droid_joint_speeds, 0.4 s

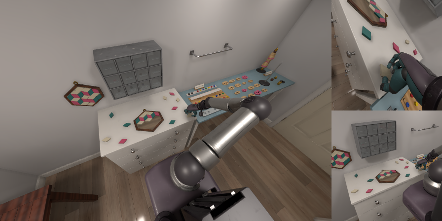R joints 79 69 41 86 -3 36 -94, 451 -313 13, 0 0 -100, 80 60 0, 17, tips 17 24 107, 18 68 108, 6 44 66, -10 41 60, -21 40 54. Torso joints 766. Base. Camera 11 119 796, 57 -26 -78, -42 -91 0

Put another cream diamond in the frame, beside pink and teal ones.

[-0.20, -0.24, 0.04, 0.39, 0.10, -0.38, 0.30, 0.98, 0.000, 0.000, 0.000, 0.000, 0.000, 0.000, 0.000, 0.000, 0.000, -0.002, 0.002, -0.002, 0.000, 0.000, 0.000, 0.000, 0.000, 0.000, 0.000]
